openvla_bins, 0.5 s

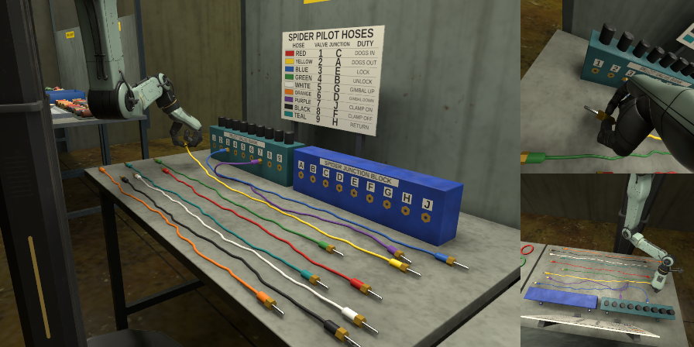R -283 -97 1494, -17 91 38, 95 5 30, 2, tips 23 40 128, 25 70 131, 8 53 76, -13 51 68. Base. Camera 415, 0 -96 -29

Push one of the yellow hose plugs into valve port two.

136 127 128 123 192 156 0 128 128 128 128 128 128 128 128 128 128 128 128 128 128 128
